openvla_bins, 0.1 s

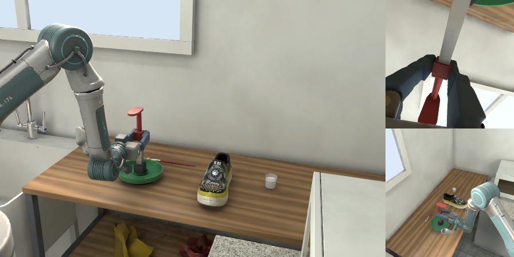R -199 19 1401, 26 -40 88, -97 -12 23, 31. Base. Camera 692, 3 -93 -36

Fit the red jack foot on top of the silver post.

128 128 128 128 128 128 200 128 128 128
